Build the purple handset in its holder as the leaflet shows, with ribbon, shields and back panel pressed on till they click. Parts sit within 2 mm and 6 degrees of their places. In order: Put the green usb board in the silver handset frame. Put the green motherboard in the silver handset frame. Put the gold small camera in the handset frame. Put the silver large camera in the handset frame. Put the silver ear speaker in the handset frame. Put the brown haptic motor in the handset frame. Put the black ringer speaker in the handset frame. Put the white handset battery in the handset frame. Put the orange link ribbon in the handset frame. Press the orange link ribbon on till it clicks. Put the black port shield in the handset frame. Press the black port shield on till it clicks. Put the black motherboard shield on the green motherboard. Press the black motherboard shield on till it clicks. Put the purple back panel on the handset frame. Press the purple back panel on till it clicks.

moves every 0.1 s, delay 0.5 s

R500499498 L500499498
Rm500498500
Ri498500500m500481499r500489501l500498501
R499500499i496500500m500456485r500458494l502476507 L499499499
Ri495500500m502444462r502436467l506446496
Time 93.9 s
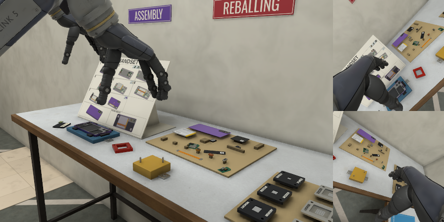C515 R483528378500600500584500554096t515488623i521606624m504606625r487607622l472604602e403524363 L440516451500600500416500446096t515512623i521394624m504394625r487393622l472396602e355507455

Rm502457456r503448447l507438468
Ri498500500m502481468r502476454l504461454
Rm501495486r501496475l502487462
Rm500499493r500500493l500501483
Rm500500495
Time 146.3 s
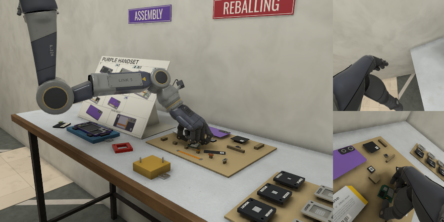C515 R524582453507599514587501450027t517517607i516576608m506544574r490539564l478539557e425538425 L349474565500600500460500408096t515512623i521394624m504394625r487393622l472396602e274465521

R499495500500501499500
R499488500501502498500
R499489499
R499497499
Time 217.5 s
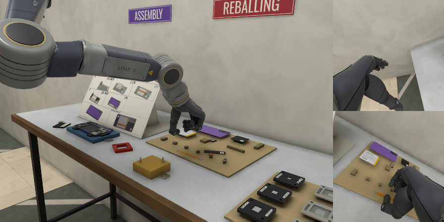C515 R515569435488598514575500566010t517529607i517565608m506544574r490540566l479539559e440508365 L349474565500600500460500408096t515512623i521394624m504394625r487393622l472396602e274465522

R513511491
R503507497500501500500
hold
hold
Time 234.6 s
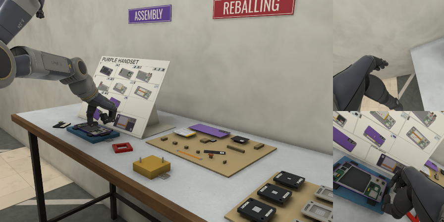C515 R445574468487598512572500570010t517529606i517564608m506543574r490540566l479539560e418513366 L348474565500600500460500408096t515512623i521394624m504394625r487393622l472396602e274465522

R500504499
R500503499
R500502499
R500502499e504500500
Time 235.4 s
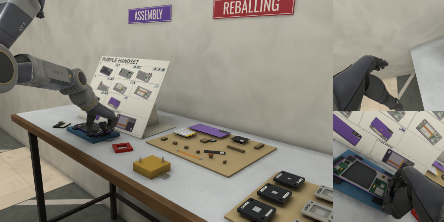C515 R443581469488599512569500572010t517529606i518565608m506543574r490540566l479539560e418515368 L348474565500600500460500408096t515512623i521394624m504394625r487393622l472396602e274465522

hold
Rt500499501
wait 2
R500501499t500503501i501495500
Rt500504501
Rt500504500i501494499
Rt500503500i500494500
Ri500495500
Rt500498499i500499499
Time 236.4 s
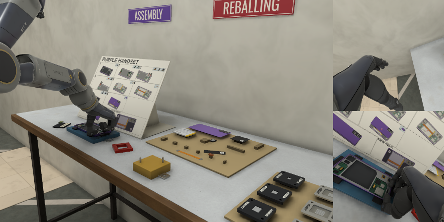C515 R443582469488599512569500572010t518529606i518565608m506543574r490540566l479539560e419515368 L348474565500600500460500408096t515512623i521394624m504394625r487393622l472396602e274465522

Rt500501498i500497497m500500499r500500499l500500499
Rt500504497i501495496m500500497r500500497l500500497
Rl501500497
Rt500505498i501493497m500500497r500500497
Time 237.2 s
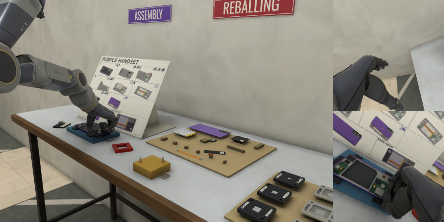C515 R443582469488599512569500572004t518532606i518559608m506543573r490540565l479539559e419515368 L348474565500600500460500408096t515512623i521394624m504394625r487393622l472396602e274465522

R500499499
R500497499m500500497r500501497l500501498
R500495499
R500494499
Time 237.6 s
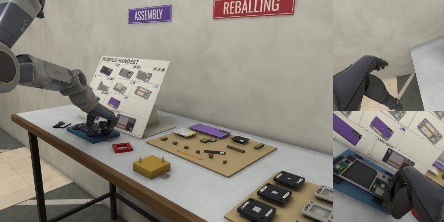C515 R443582469488599512569500572004t518533606i518560608m506543569r490540562l479540556e419515368 L348474565500600500460500408096t515512623i521394624m504394625r487393622l472396602e274465522

R500493499m500501498r500501499l500501499
R500492499
hold
Rm500501500r500501499l500501499
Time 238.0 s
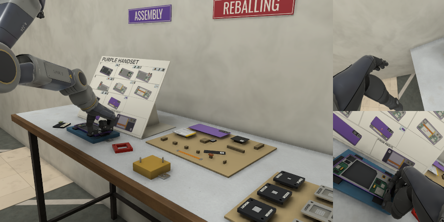C515 R443582469488599512569500572004t518533606i518560608m506543566r490540559l479540553e419515368 L348474565500600500460500408096t515512623i521394624m504394625r487393622l472396602e274465522

hold
hold
R500499499
hold
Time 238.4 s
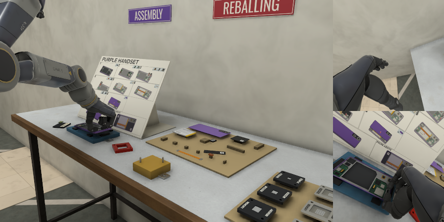C515 R443579469488599512569500572004t518533606i518559608m506544563r490541557l478541552e419515367 L348474565500600500460500408096t515512623i521394624m504394625r487393622l472396602e274465522

hold
hold
hold
hold
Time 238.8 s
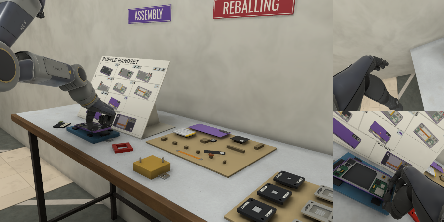C515 R443578469488599512569500572004t518533606i518559608m506545563r490542556l478542551e419515367 L348474565500600500460500408096t515512623i521394624m504394625r487393622l472396602e274465522

hold
hold
hold
hold
hold
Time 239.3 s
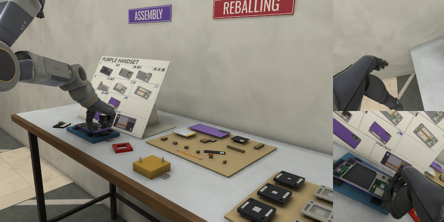C515 R443578469488599512569500572004t518533606i518559608m506545563r490542556l478542551e419515367 L348474565500600500460500408096t515512623i521394624m504394625r487393622l472396602e274465522

hold
hold
hold
hold
hold
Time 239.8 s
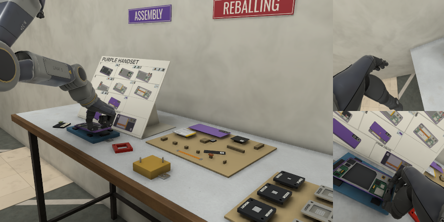C515 R443578469488599512569500572004t518533606i518559608m506545563r490542556l478542551e419515367 L348474565500600500460500408096t515512623i521394624m504394625r487393622l472396602e274465522

hold
R500502499
R500505499
R500505499
R500504499
R500504500
R500504499
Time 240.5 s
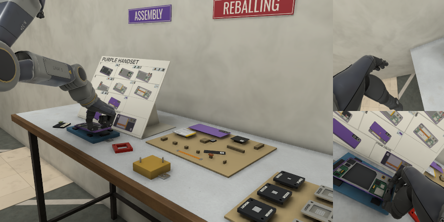C515 R443578469488599512569500572004t518533606i518559608m506545563r490542556l478542551e419515367 L348474565500600500460500408096t515512623i521394624m504394625r487393622l472396602e274465522

R500503499
R500504499500500501500
R500505499
hold
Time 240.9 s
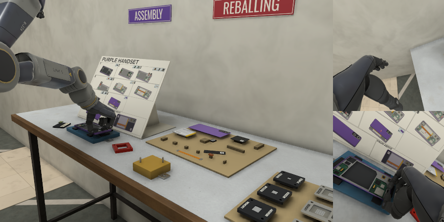C515 R443580469488599512569500572004t518533606i518559608m506545563r490542556l478542551e419515367 L348474565500600500460500408096t515512623i521394624m504394625r487393622l472396602e274465522

hold
R500502499
R501500499
hold
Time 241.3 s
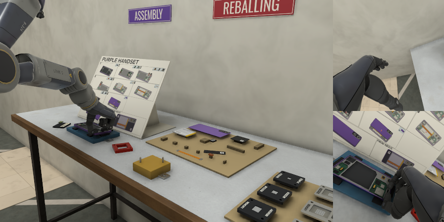C515 R443581470487598512569500572004t518533606i518560608m506545563r490542556l478542551e419515368 L348474565500600500460500408096t515512623i521394624m504394625r487393622l472396602e274465522

R501500500
R501501500
R501501499
R500501499
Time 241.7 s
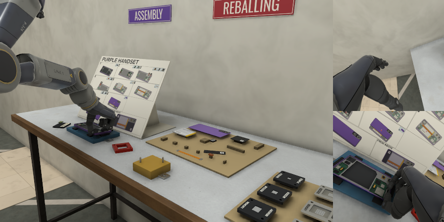C515 R443581469487598512569501572004t518533606i518560609m506545563r490542556l478542551e419515368 L348474565500600500460500408096t515512623i521394624m504394625r487393622l472396602e274465522

R500502499
hold
R499501498
hold
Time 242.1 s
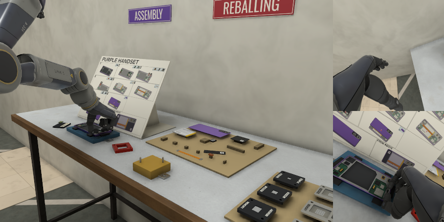C515 R443581470487598512569501572004t518533606i518559608m506545563r490542556l478542551e419516368 L348474565500600500460500408096t515512623i521394624m504394625r487393622l472396602e274465522

hold
hold
R500500499497500496500
R499500499493500493500
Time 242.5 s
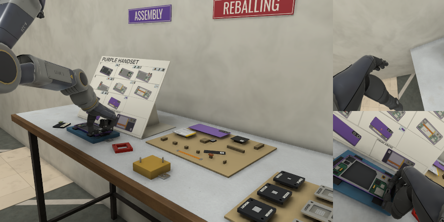C515 R443582470487598512569500572004t518533606i518559608m506545563r490542556l478542551e419516368 L348474565500600500460500408096t515512623i521394624m504394625r487393622l472396602e274465522

R499499500492500491500
R499499500491500490500
R499499500491500491500
R499499500492500492500
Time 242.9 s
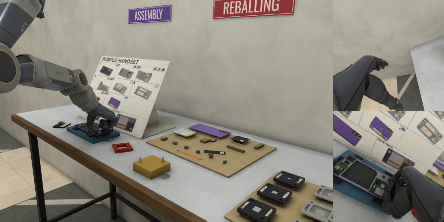C515 R443582469487598512569500572004t518533606i518559608m506545563r490542556l478542551e419515368 L348474565500600500460500408096t515512623i521394624m504394625r487393622l472396602e274465522

R500498500
R500498499499500499500
R500498499
hold
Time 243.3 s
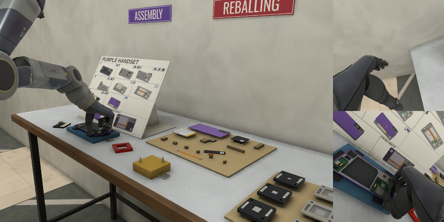C515 R443582469500600500569500572004t518533606i518559608m506545563r490542556l478542551e415519372 L348474565500600500460500408096t515512623i521394624m504394625r487393622l472396602e274465522

hold
R500498499
R500496499
R500495499
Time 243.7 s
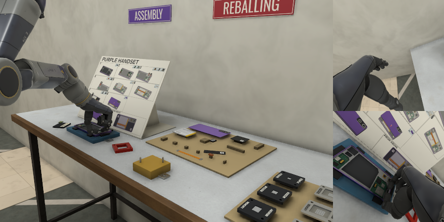C515 R443581469507600493569500572004t518533607i518559608m506545563r490542556l478542551e415522375 L348474565500600500460500408096t515512623i521394624m504394625r487393622l472396602e274465522

R502493498
R508486495502499502500
R516479491504497505500e505488486
R527479485507496508500e512480479
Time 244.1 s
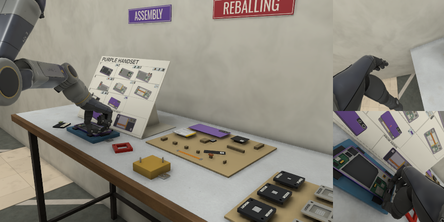C515 R443581469507600493569500572004t518533607i518559608m506545563r490542556l478542551e415522375 L348474565500600500460500408096t515512623i521394624m504394625r487393622l472396602e274465522

R538483480508495509500e521474474
R543490478509494510500e534468473
R544496479509494510500e548459475
R540497484508496508500
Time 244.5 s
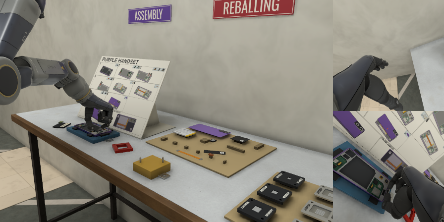C515 R445577469506600494569500572004t518533607i518559608m506545563r490542556l478542551e415521374 L348474565500600500460500408096t515512623i521394624m504394625r487393622l472396602e274465522

R534498489506497507500
R530500492505497507500e544465498
R530503497505497507500e533481505
R531510504506497508500e521506513
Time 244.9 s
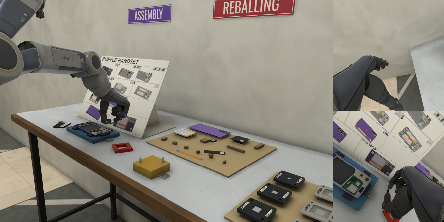C515 R457570462495600503564501577004t518533607i518559608m506545563r490542556l478542551e425510363 L348474565500600500460500408096t515512623i521394624m504394625r487393622l472396602e274465522

R530515510507497509500e506530519
R523519510506496508500e493543522
R513520506504497506500e489540521
R505515503502498503500
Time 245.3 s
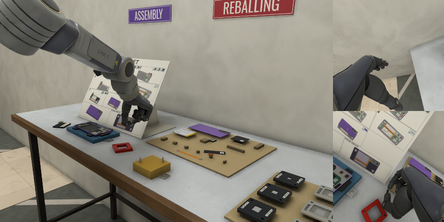C515 R475569456481597513557501582004t518533607i518559608m506545563r490542556l478542551e447492358 L349474565500600500460500408096t515512623i521394624m504394625r487393622l472396602e274465522

R500509500
R499509499
R499511498
R499509499
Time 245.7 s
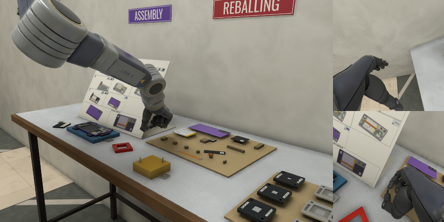C515 R486574459469593519554500584004t518533607i518559608m506545563r490542556l478542551e451502366 L349474565500600500460500408096t515512623i521394624m504394625r487393622l472396602e274465522

R500507499
R500504500
R500502500
hold
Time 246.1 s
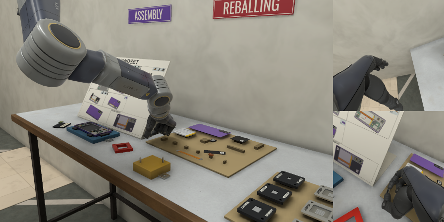C515 R488581461465591521551500586004t518533607i518559608m506545563r490542556l478542551e449508370 L349474565500600500460500408096t515512623i521394624m504394625r487393622l472396602e274465522

R499500499
hold
hold
hold
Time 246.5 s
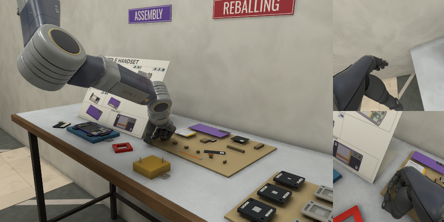C515 R488584461465591521551500586004t518533607i518559608m506545563r490542556l478542551e449510371 L349474565500600500460500408096t515512623i521394624m504394625r487393622l472396602e274465522

hold
hold
R499500500
hold
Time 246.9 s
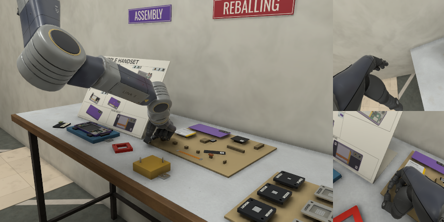C515 R488585461465591521551500586004t518533607i518559608m506545563r490542556l478542551e448510371 L349474565500600500460500408096t515512623i521394624m504394625r487393622l472396602e274465522

hold
Rt500504498i501496498r500501500
Rt500501500i500499500r500501500
Rt500499500i500501500r500499500
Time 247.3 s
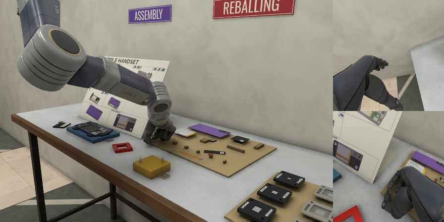C515 R488585461465591521551500586004t518533607i518559608m506545563r490542556l478542551e449510371 L349474565500600500460500408096t515512623i521394624m504394625r487393622l472396602e274465522

Rt500497500i500503500r500499500
Rt500496501i499504500
Rt500497500i499505500m500499504r500499504l501498503
Rm500500506l500499503
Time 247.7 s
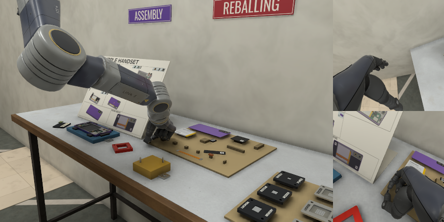C515 R488585461465591521551500586004t518533607i518559608m506545563r490543556l478542551e449510371 L349474565500600500460500408096t515512623i521394624m504394625r487393622l472396602e274465522

Rm500500506r500499507l500499504
R499499499m500500506l501498504
R499497499m500499505r500500504
R500495499499500498500m500500502l501499504
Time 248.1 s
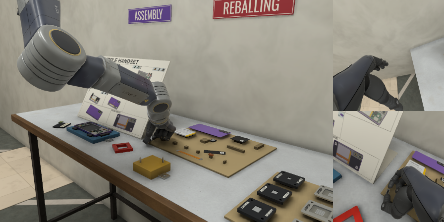C515 R488585461465591521551500586009t518530607i518562608m506545563r490542556l478542551e449510371 L349474565500600500460500408096t515512623i521394624m504394625r487393622l472396602e274465522

R499489499497500494500m500500502r500500502l500500502
R498484499494500490500m500500502l500500502e501488490
R498483500492500486500m500500502e495494492
R499485500492500487500m500500501l500500501e491501496
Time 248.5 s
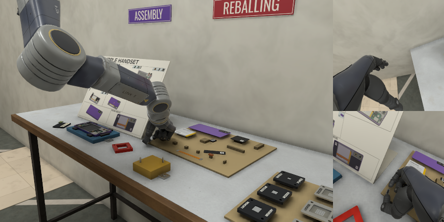C515 R488585461465591521551500586011t518529607i517565608m506545570r491540563l478540555e448510371 L349474565500600500460500408096t515512623i521394624m504394625r487393622l472396602e274465522

R499491500496500492500e494503499
hold
hold
hold
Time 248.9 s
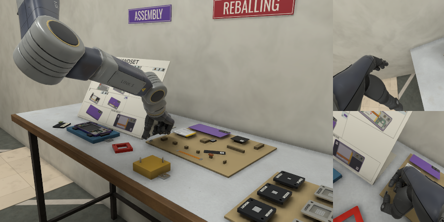C515 R488580460476596514551500586011t518529607i517565608m506544573r491540565l479539559e449507368 L349474565500600500460500408096t515512623i521394624m504394625r487393622l472396602e274465522

hold
R499498499500507500500
R498496499500513501500
R498498500500510501500
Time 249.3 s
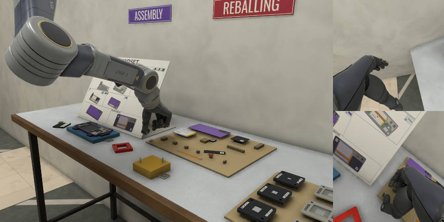C515 R488577461485599509551500586011t518529607i517565608m506544574r491540565l479539559e446507367 L348474565500600500460500408096t515512623i521394624m504394625r487393622l472396602e274465522

R500502499
R500503499
hold
hold
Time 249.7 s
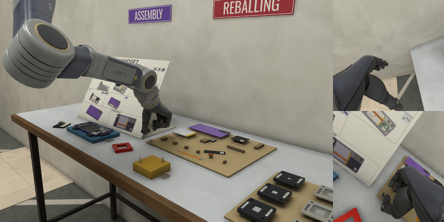C515 R488577460486599510555500584011t518529607i517565608m506544574r491540565l479539559e445508367 L349474565500600500460500408096t515512623i521394624m504394625r487393622l472396602e274465522

hold
R500508500500500499500
R500516500500501499500
R500516499
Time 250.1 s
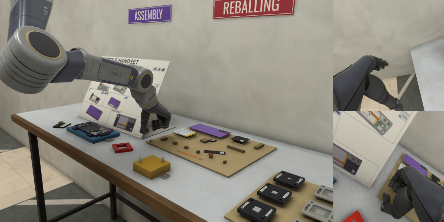C515 R488577461486598511562500578011t518529607i517565608m506544574r491540565l479539559e441511368 L348474565500600500460500408096t515512623i521394624m504394625r487393622l472396602e274465522

R500513499
R499508499
R499504499
hold
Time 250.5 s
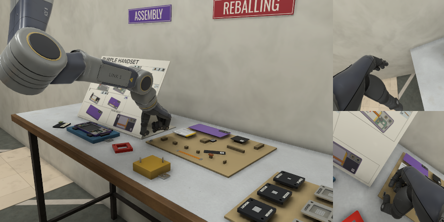C515 R488579461486598511562500578011t518529607i517565608m506544574r491540565l479539559e441512368 L348474565500600500460500408096t515512623i521394624m504394625r487393622l472396602e274465522

R500500500
R500500500t500504500i501495500
Rt500505500i501494500
hold
